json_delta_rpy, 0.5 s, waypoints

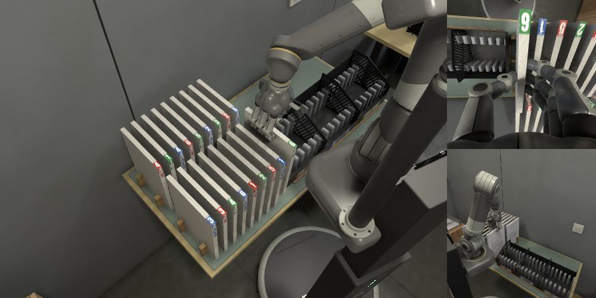R 328 191 364, -2 7 -100, -30 95 7, 10, tips 0 -18 175, 30 16 178, 0 15 178, -30 15 178. Base. Camera -269 612 1261, 53 -23 -82, -42 -91 -2

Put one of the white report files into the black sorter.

{"arm": {"position": {"x": 5.5, "y": -15.7, "z": 120.2}, "rotation": {"roll": 0.5, "pitch": 0.4, "yaw": 0.0}, "grip": 0.00, "thumb": {"thumb_x": 0.0, "thumb_y": 19.0, "thumb_z": -9.0}, "index": {"index_x": 0.0, "index_y": -9.8, "index_z": -3.3}, "middle": {"middle_x": 0.0, "middle_y": -11.1, "middle_z": -4.3}, "ring": {"ring_x": 0.0, "ring_y": -11.1, "ring_z": -4.2}}}
